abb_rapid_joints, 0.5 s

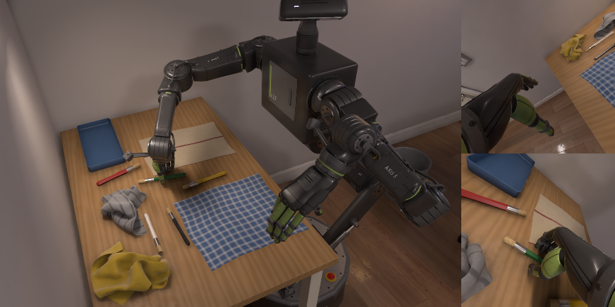R joints 84 12 -109 72 -99 104 -15, 496 -138 796, 1 1 -100, -22 -98 -1, 38, tips 15 20 124, 21 73 125, 4 74 125, -12 74 122, -28 76 110. L joints -8 71 52 120 81 -102 15, 338 457 1065, 0 0 -100, -100 0 0, 96, tips 15 12 123, 21 -106 124, 4 -106 125, -13 -107 122, -28 -104 102. Torso joints 379. Base. Camera 677 915 1672, -31 -73 -60, -91 42 -4
T_ROB_R: MoveAbsJ [84.3,11.8,-109.5,72.1,-99.4,103.7,-15.5], vmax, fine, tool0;
T_ROB_R: g_MoveTo 38.4;
T_ROB_R: Set_thumb [15.2,20.3,124.2];
T_ROB_R: Set_index [20.9,73.5,125.2];
T_ROB_R: Set_middle [4.1,73.9,124.9];
T_ROB_R: Set_ring [-12.4,74.2,121.8];
T_ROB_R: Set_little [-27.5,75.5,109.5];
T_ROB_L: MoveAbsJ [-7.8,70.6,52.3,120.3,81.0,-101.8,14.7], vmax, fine, tool0;
T_ROB_L: g_MoveTo 96.0;
T_ROB_L: Set_thumb [15.1,12.0,123.1];
T_ROB_L: Set_index [21.1,-105.6,124.2];
T_ROB_L: Set_middle [4.0,-106.2,125.3];
T_ROB_L: Set_ring [-12.6,-106.9,121.5];
T_ROB_L: Set_little [-28.1,-104.4,102.2];
Set_torso [379.2];
Set_base [0.0,0.0,0.0];

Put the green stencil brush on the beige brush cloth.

T_ROB_R: MoveAbsJ [84.1,11.7,-109.6,71.9,-99.5,103.5,-15.6], vmax, fine, tool0;
T_ROB_R: g_MoveTo 29.6;
T_ROB_R: Set_thumb [15.2,25.3,124.2];
T_ROB_R: Set_index [20.9,69.4,125.1];
T_ROB_R: Set_middle [4.1,69.9,124.9];
T_ROB_R: Set_ring [-12.4,69.2,121.8];
T_ROB_R: Set_little [-27.5,71.5,109.5];
